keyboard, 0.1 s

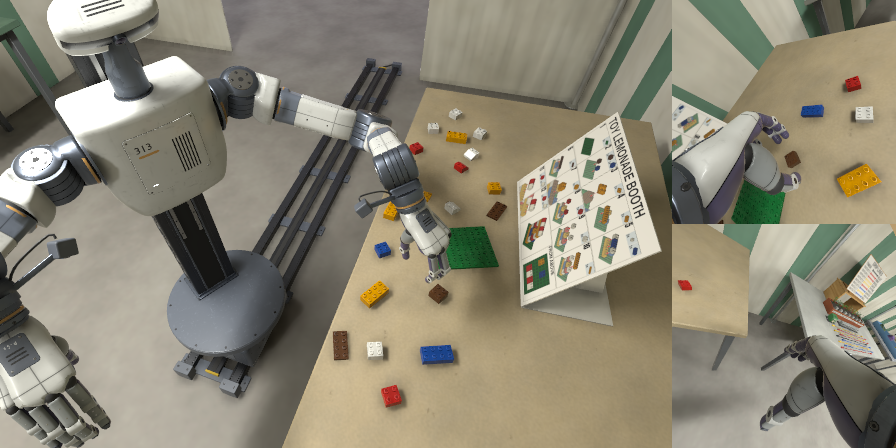R -371 565 188, 0 100 0, 64 0 -77, 96, tips 15 -12 123, 21 106 124, 4 106 125, -13 107 122, -28 104 102. L 150 703 484, -1 100 1, -65 -1 76, 55, tips 15 -12 124, 24 -82 125, 6 -82 125, -10 -40 66, -21 -39 59. Base. Camera 838, -3 76 65, 100 3 0

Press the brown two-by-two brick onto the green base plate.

L> d13 f15 x9 thumb 1 -9 -1 index -1 4 -1 middle -1 6 -1 little 0 0 -1
